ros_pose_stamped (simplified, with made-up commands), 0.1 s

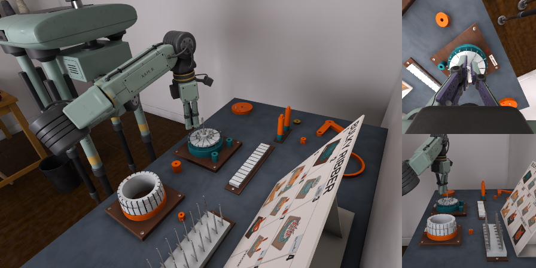R 524 44 124, 0 0 -100, -82 57 0, 7. Base. Camera 983 -438 516, -55 62 -55, 79 60 -11
pose: {position: {x: 0.5242, y: 0.0441, z: 0.1242}, orientation: {x: 0.464, y: -0.886, z: 0.001, w: 0.001}}
gripper: {position: 0.0069}
base: {forward: 0.0000, left: 0.0000, turn_left: 0.000}

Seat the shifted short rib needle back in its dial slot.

pose: {position: {x: 0.5062, y: 0.0477, z: 0.1232}, orientation: {x: 0.299, y: -0.954, z: 0.001, w: 0.001}}
gripper: {position: 0.0092}
base: {forward: -0.0001, left: 0.0000, turn_left: 0.000}
